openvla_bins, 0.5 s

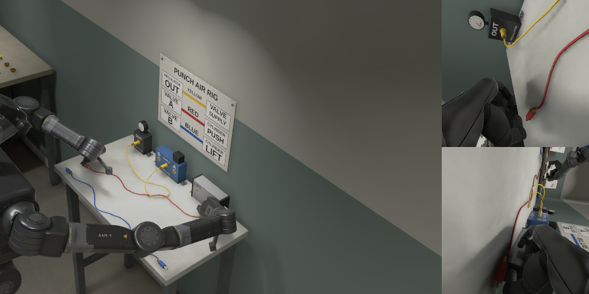R -18 246 2009, 32 10 94, -88 -35 33, 27, tips 16 18 106, 16 77 107, 7 43 74, -10 40 66, -21 39 59. L -527 50 2143, -62 41 67, -48 49 -73, 10, tips 18 -29 106, 18 -65 108, 6 -43 74, -10 -40 66, -21 -39 60. Base. Camera 1400, 10 -80 -59

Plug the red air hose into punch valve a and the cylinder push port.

114 142 114 128 128 128 73 128 128 128 128 128 128 128 128 128 128 128 128 128 128 129 128 128 128 128 128 128 28 128 128 128 128 128 128 128 128 128 128 128 128 128 128 128 128 128 128
